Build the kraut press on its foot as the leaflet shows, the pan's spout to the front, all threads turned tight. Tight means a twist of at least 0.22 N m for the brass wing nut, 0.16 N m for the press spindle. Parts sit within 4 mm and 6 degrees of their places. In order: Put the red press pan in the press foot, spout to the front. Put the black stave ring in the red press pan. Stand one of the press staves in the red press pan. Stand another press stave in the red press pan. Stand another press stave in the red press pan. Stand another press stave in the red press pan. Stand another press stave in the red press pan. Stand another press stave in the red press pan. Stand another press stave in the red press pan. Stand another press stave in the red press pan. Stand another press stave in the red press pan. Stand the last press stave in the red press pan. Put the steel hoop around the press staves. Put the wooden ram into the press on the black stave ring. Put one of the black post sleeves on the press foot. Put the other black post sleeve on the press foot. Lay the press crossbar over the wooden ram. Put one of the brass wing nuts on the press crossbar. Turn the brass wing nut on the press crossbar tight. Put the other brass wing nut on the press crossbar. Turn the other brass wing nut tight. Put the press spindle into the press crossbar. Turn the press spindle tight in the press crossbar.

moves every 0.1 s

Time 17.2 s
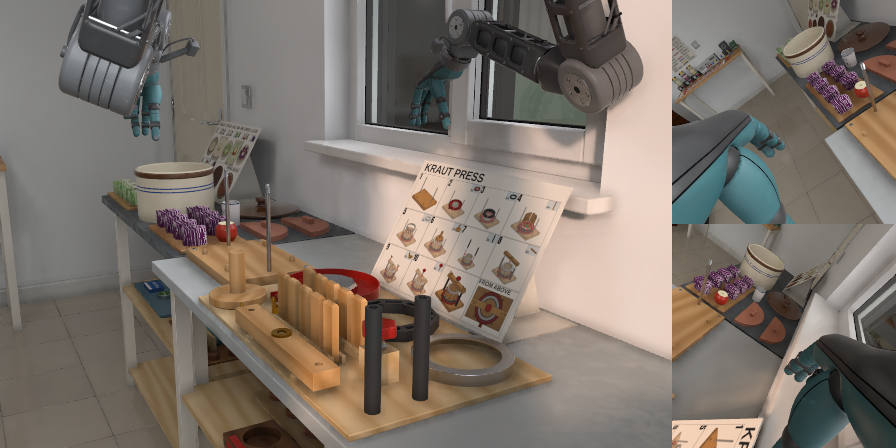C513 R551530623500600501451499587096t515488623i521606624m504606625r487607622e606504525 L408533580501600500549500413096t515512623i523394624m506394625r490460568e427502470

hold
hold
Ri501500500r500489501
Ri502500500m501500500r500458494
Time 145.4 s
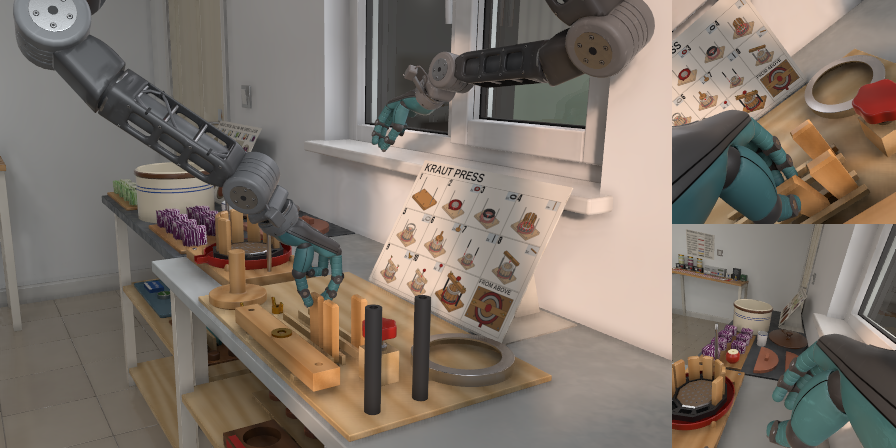C513 R525540612455589506471480593020t515529624i523564625m506564626r490540566e603490512 L493592507500600500413500450012t515469624i524442625m506440625r490460566e401487493

Lt500496500i500505500m500505500
Lt500501500i500501500m500505500
Lt500498499i499502499m500501499
Lt500492497i499504498m500502498r500500499
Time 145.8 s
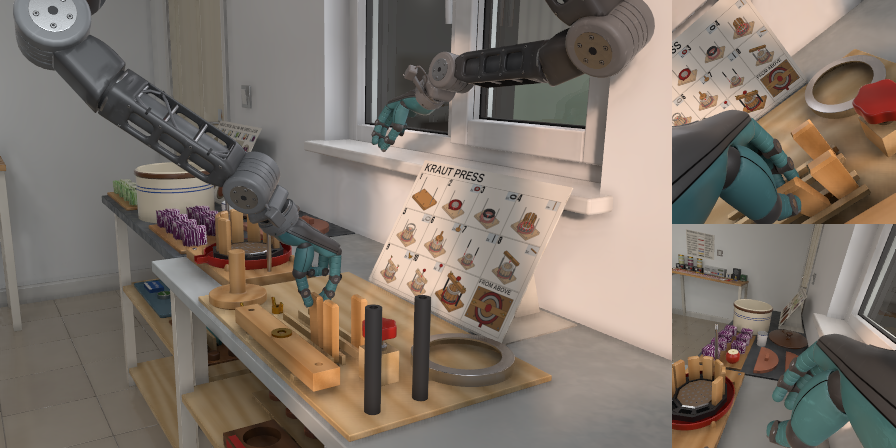C513 R525540612455589506471480593020t515529624i523564625m506564626r490540566e603490512 L493592508500600500413500450010t515469625i524444626m506444626r490460566e401487493

Lt501485496i499506498m500503498r500500497
Lt501484495i498508497m499506497
Lr500500497
L500499500t501486496r500500497
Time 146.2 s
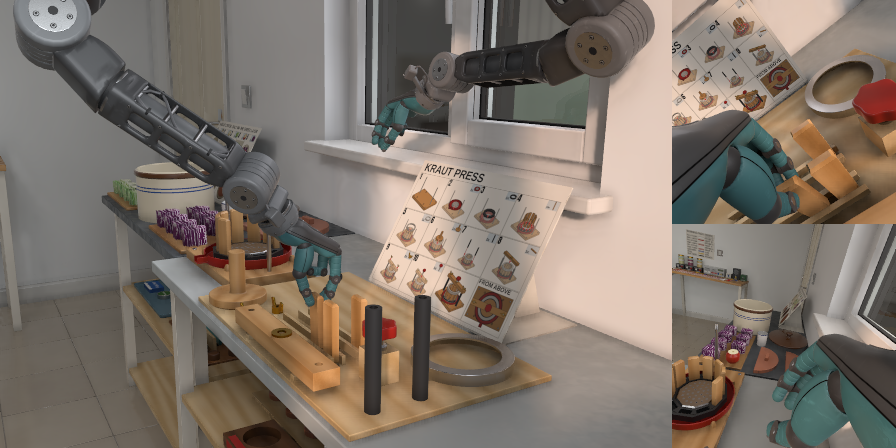C513 R525540612455589506471480593020t515529624i523564625m506564626r490540566e603490512 L493592508500600500413500450007t515466624i524444626m506443625r490460563e401487493

L500492500r500500497
L500482500r500500497
L499466499
L500454500r500499497
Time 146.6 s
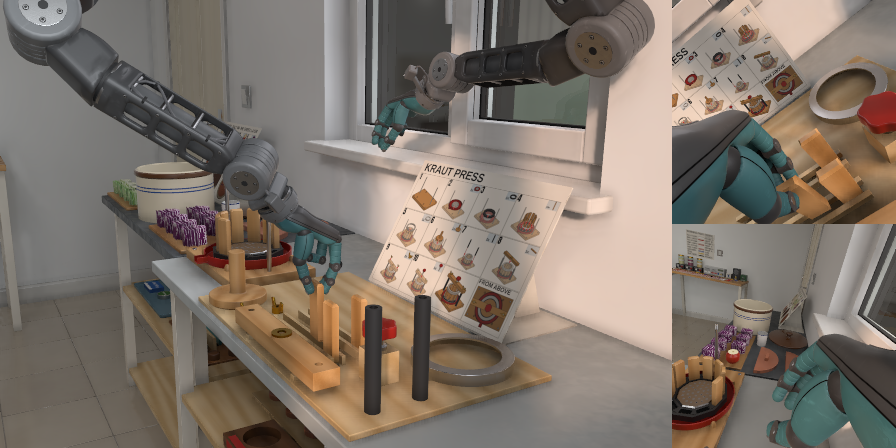C513 R525540612455589506471480593020t515529624i523564625m506564626r490540566e603490512 L493584508500600500413500450007t515466624i523444626m506443625r490460560e397485493

L500451505500501500500e476488504
L500455513500502500500e478493512
L499469529500505500500r500499498
L498483542500508500500
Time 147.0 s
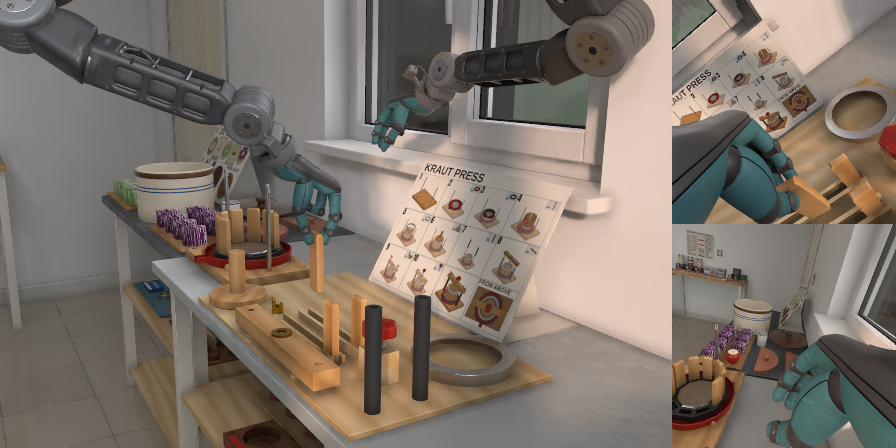C513 R525540612455589506471480593020t515529624i523564625m506564626r490540566e603489512 L493566513500600500411500453007t515466624i523444626m506443625r490458557e388482497

L498493552500511500500
L497496556500512500500
L496497558500512500500
L496496557500512500500
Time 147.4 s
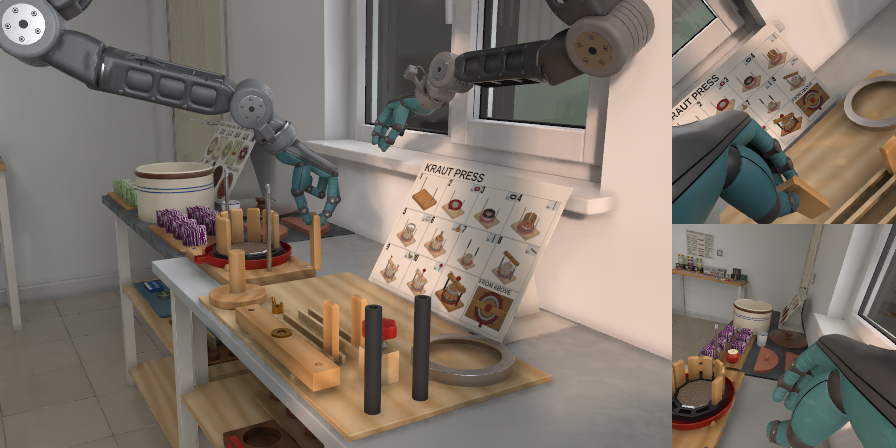C513 R525540612455589506471479593020t515529624i523564625m506564626r490540566e603490512 L491564536500600500405500469007t515466624i523444626m506443625r490458556e382488520

L494496557500512500500
L493496557499511500500
L491497557499511500500
L490497556499512500500
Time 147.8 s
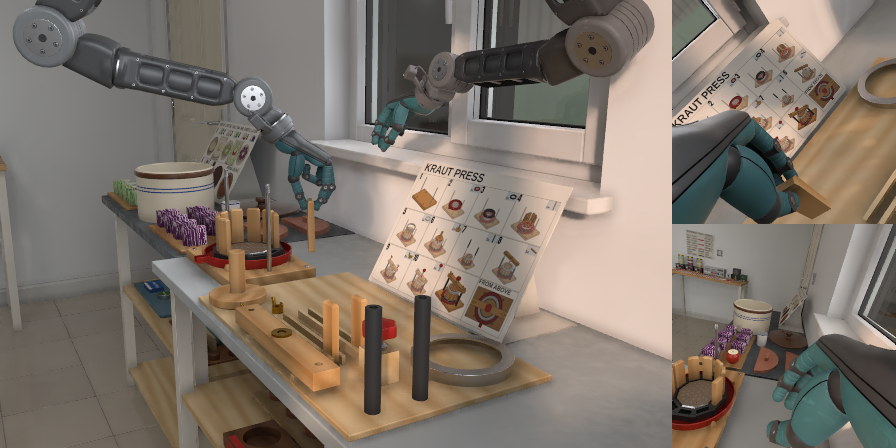C513 R525540612455589506471479593020t515529624i523564625m506564626r490540566e603490512 L488563560500600500401500486007t515466624i523444626m506443625r490458556e379487545

L488497555499512500500
L486496555500512500500
L484496554500512500500
L482496554499512500500
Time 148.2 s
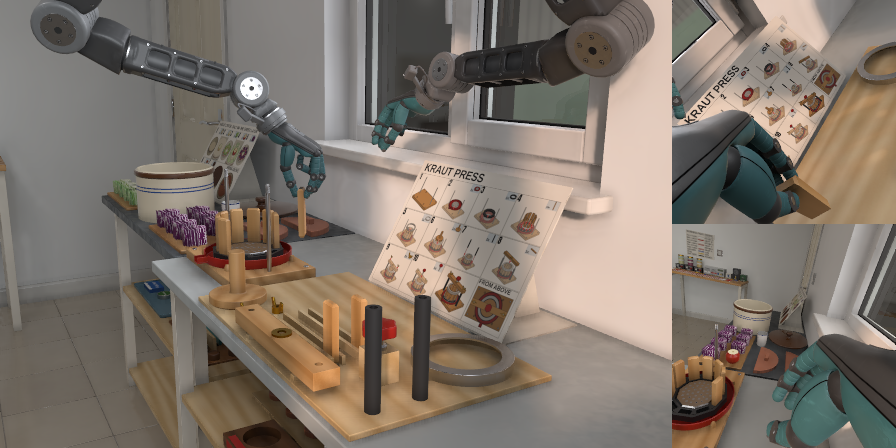C513 R525540612455589506471479593020t515529624i523564625m506564626r490540566e603490512 L482561583500600501400500504007t515466624i523444626m506443625r490458556e377479566

L481497553499512500500
L480497553499512500500
L478497552499512500500
L478496552500512500500
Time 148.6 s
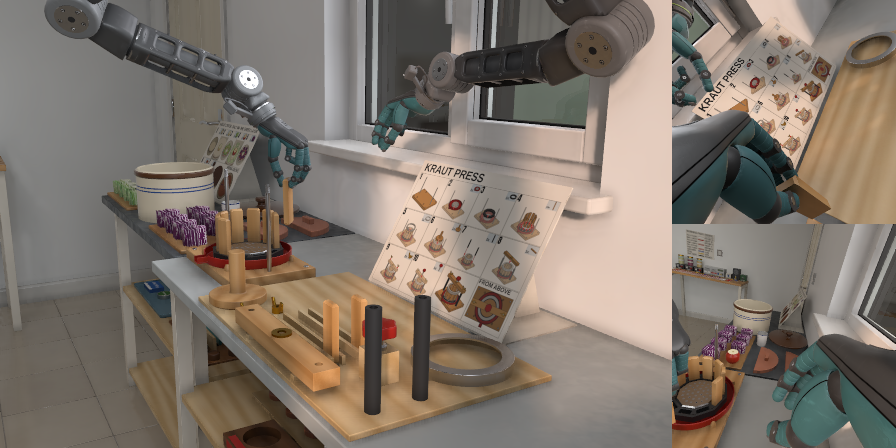C513 R525540612455589506471479593020t515529624i523564625m506564626r490540566e603490512 L473560605500600500402500521007t515466624i523444626m506443625r490458556e379472578

L478497550500511500500
L478500548500511499500
L481510540500510500500
L486521530500507500500
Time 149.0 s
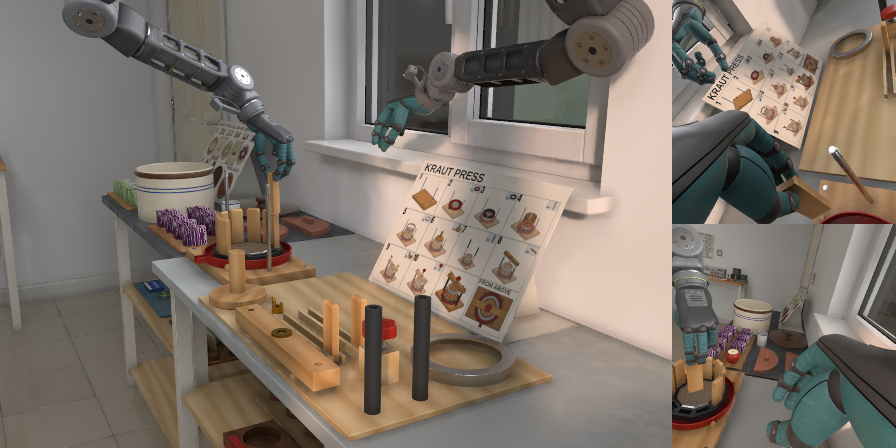C513 R525540612455589506471479593020t515529624i523564625m506564626r490540566e603490512 L463561625501600500407501536007t515466624i523444626m506443625r490458556e384472584

L493536516500504500500
L496545506
L499540500e522515502
L500527500501500501500
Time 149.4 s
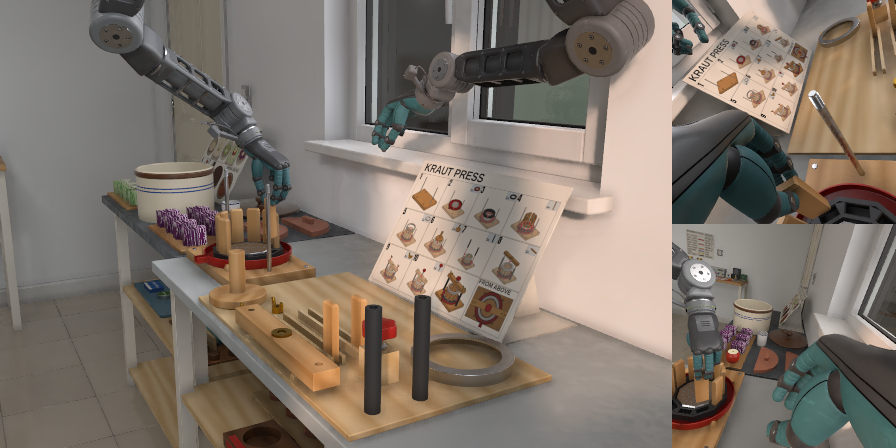C513 R525540612456589506471480593020t515529624i523564625m506564626r490540566e603490512 L462577629501600500408501540007t515466624i523444626m506443625r490458556e395479585

L500512501
L500504499
hold
hold
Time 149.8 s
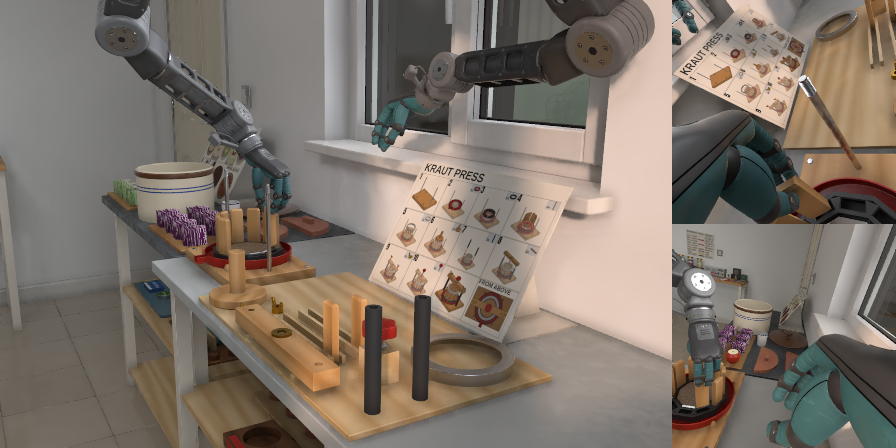C513 R525540612455589506471480593020t515529624i523564625m506564626r490540566e603490512 L461581629500600500408500540007t515466624i523444626m506443625r490458556e397480586

hold
L502501500500498501500
L503502500500497501500
L504503499500497501500
L502504499
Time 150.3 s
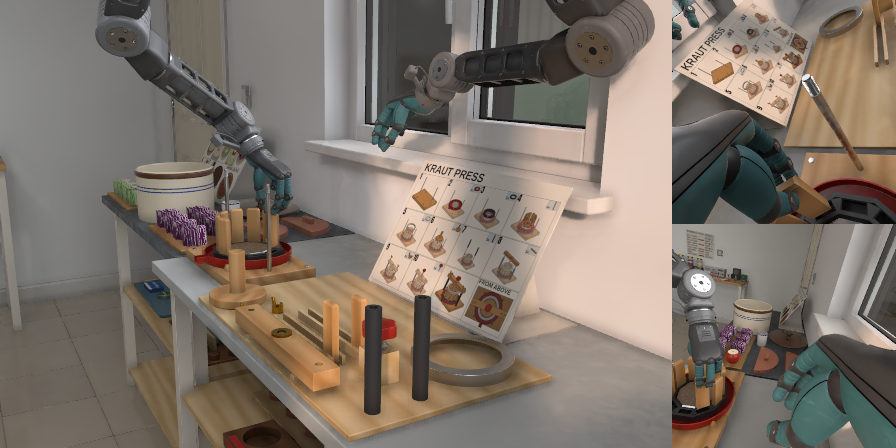C513 R525540612455589506471480593020t515529624i523564625m506564626r490540566e603490512 L462581629499600500407499536007t515466624i523444626m506443625r490458556e397480585

L501505500
L500505500
L500505500
L500505500
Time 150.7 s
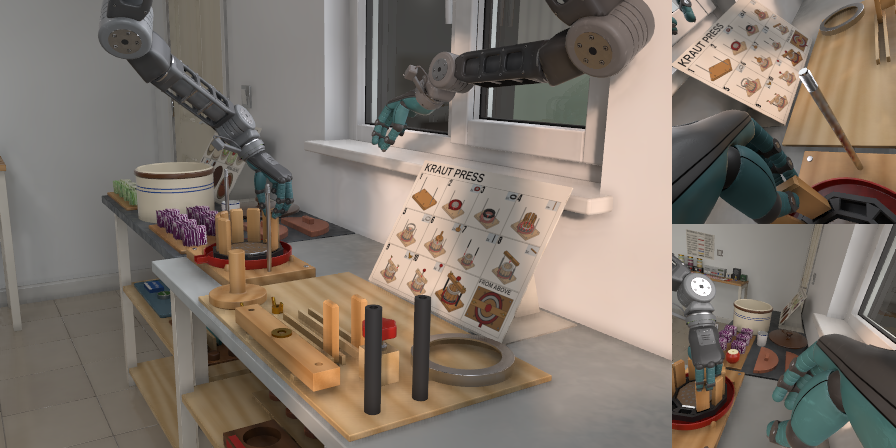C513 R525540612455589506471480593020t515529624i523564625m506564626r490540566e603490512 L463583629499600500407499536007t515466624i523444626m506443625r490458556e398481585

L500506500
L500505500
L500505500
L500505500
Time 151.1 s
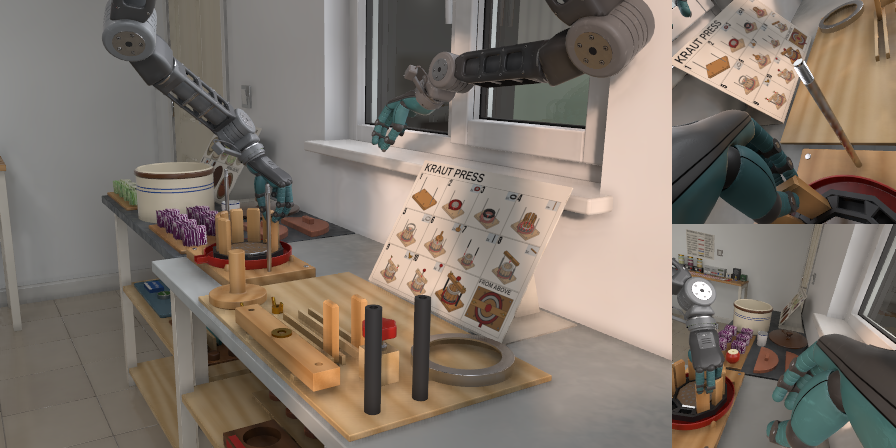C513 R525540612455589506471480593020t515529624i523564625m506564626r490540566e603490512 L462586629499600500407499536007t515466624i523444626m506443625r490458556e400483585

L500506500
L500506500
L500504500
L500503500
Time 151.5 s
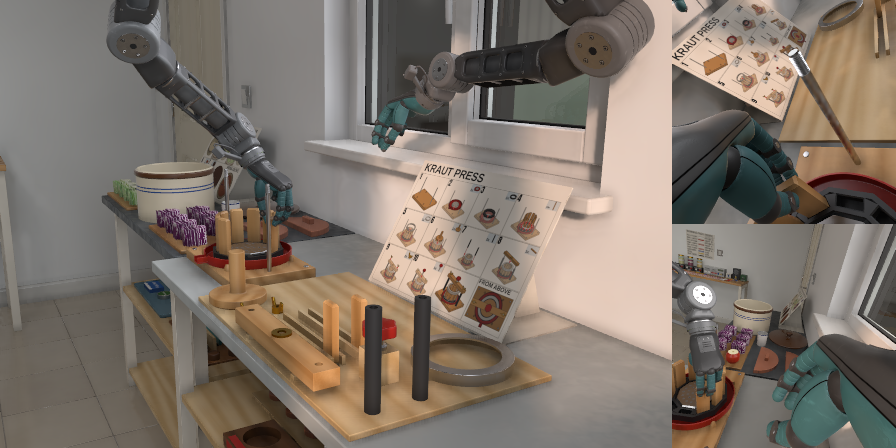C513 R525540612455589506471480593020t515529624i523564625m506564626r490540566e603490512 L463588629499600500407499536007t515466624i523444626m506443625r490458556e402484585

hold
L500500500
hold
hold
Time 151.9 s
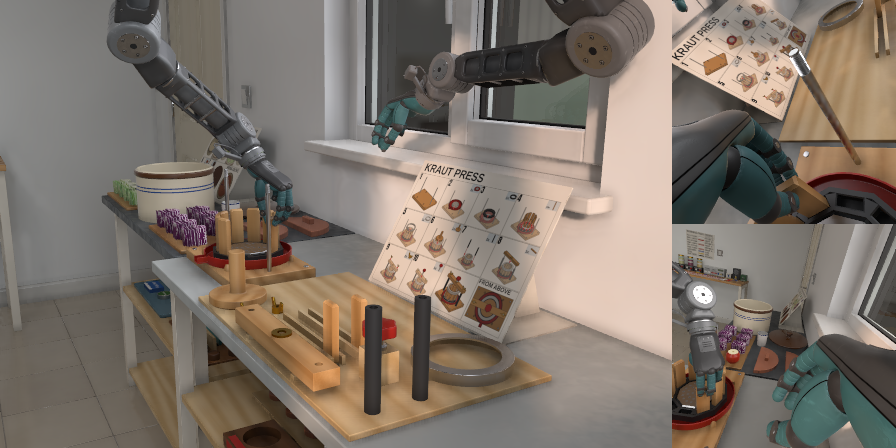C513 R525540612455589506471480593020t515529624i523564625m506564626r490540566e603490512 L463588629499600500407499536007t515466624i523445625m506444625r490458556e402484585

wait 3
L500500499t501488497i499506498m500504499r500499500
Lt500496499i500502500m500502500
Lt500501500i500499500m500499500r500501500
Lt500503500i500497500m500497500r500501500
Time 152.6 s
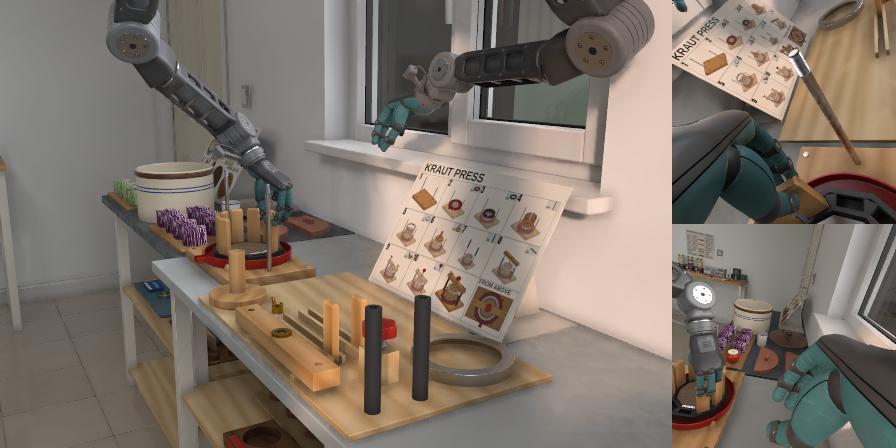C513 R525540612455589506471480593020t515529624i523564625m506564626r490540566e603490512 L463588629499600500407499536009t515468625i524444626m506443625r490457556e402483585

Lt500505499i500495499m500495499
Lt500508500i500489500m500491500r500501504
L500500500t500505500i500491500r500501505
Lt500502500r500500507
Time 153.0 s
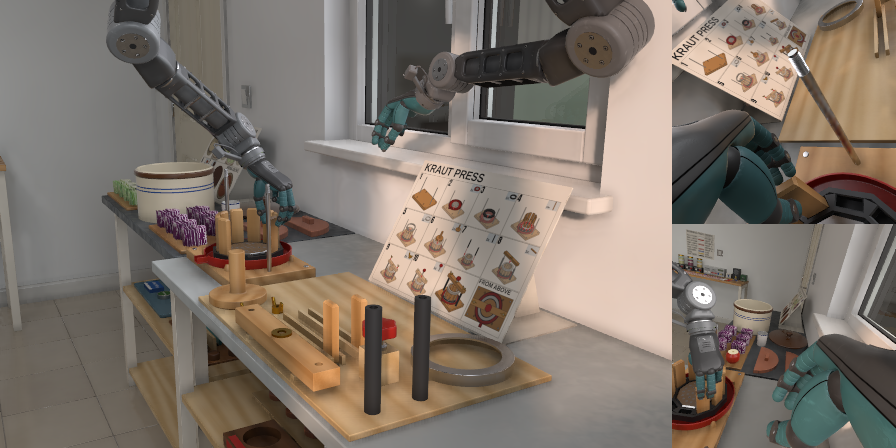C513 R525540612455589506471480593020t515529624i523564625m506564626r490540566e603490512 L463588629499600500407499536025t514474624i524434626m506434625r490459559e402484585

Li500499500r500501506
hold
L500499500r500501502
L500492500r500500501
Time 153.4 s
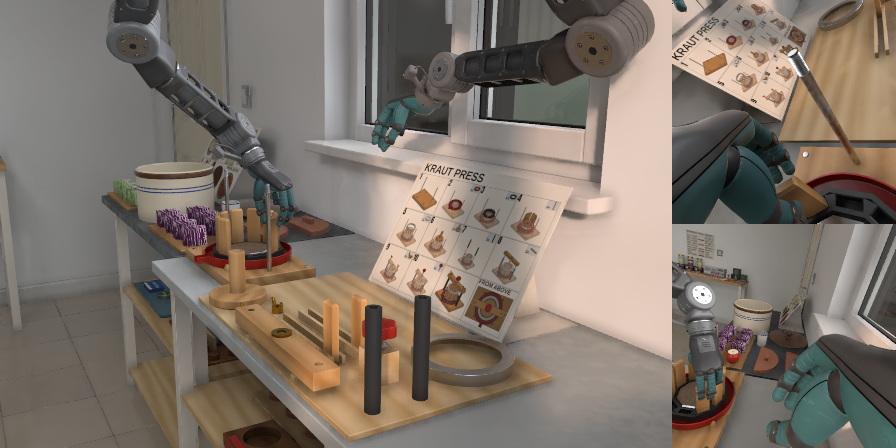C513 R525540612455589506471480593020t515529624i523564625m506564626r490540566e603490512 L463588629499600500407499536026t515474624i524433626m506433625r490460565e402483585

L501483499i500499500m500499500
L506472492500498500500
L511464481500495500500
L518462470500493500500
